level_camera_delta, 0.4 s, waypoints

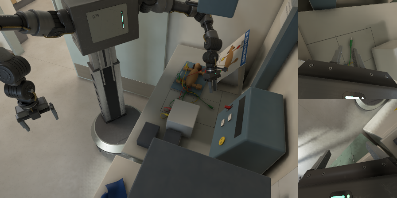R -462 743 517, 0 100 0, 86 0 52, 110. L 413 937 903, 18 84 -51, -78 -19 -60, 32. Base. Camera 1873, 0 75 66, 100 -1 0

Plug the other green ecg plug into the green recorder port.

R500500500500500500500 L496530451529491495500 B500500500
